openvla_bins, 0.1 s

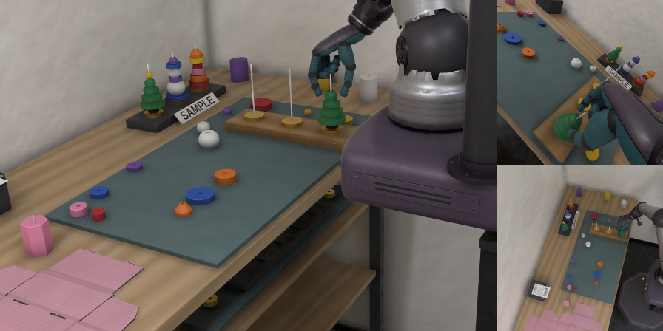R 169 -155 1631, 2 97 25, -97 -4 23, 22, tips 15 21 125, 15 73 125, 7 44 73, -10 41 63, -22 40 57. Base. Camera 1504, -7 -91 -41

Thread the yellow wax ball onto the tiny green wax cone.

128 128 128 128 128 128 59 128 128 128 128 128 128 128 128 128 128 127 128 129 127 129 128 128 128
